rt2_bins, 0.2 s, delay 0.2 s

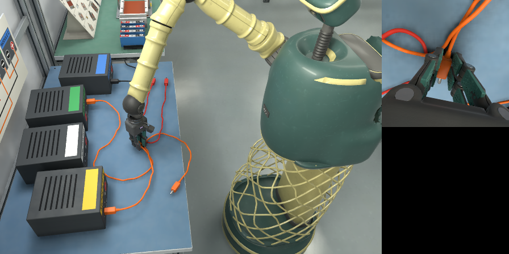R 731 -81 876, 0 0 -100, 82 58 0, 20. Camera 712 899 1978, -15 -68 -72, -98 19 2

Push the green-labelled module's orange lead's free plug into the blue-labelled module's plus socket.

0 128 128 138 128 128 128 255
